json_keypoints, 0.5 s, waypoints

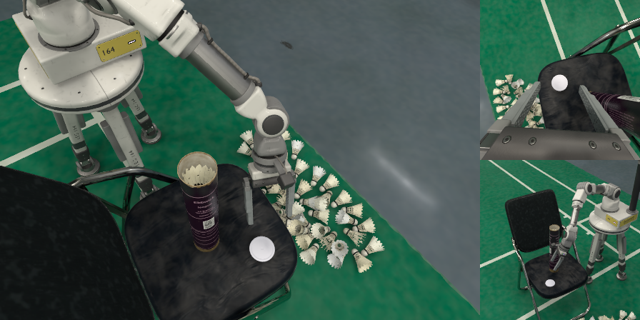R 680 149 598, 40 -18 -90, -41 -91 0, 80. Camera 844 -98 1280, -40 35 -85, 60 80 5
{"arm": {"points": [632.4, 169.9, 706.2, 700.2, 194.3, 598.0, 659.7, 103.0, 598.2]}}

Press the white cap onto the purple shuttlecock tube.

{"arm": {"points": [629.3, 167.7, 583.0, 697.4, 192.2, 475.0, 656.9, 100.8, 475.0]}}
